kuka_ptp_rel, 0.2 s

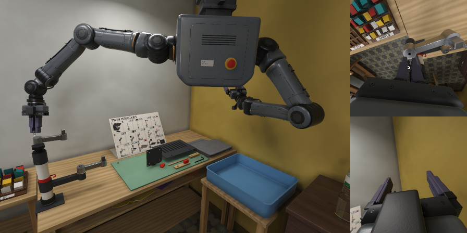R joints -44 20 -10 138 19 20 3, 376 -237 1286, 92 8 39, 6 -100 6, 94. L joints -34 106 -65 62 -7 44 -84, 10 843 1084, -27 -2 -96, 8 -100 -1, 12. Torso joints 717. Base. Camera -833 189 1394, 96 -3 -26, -3 -100 2

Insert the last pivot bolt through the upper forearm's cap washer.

L: PTP_REL {A1 -0.77, A2 -0.03, A3 1.26, A4 -0.21, A5 -0.61, A6 0.08, A7 -0.11}
L: GRIP(0.3)
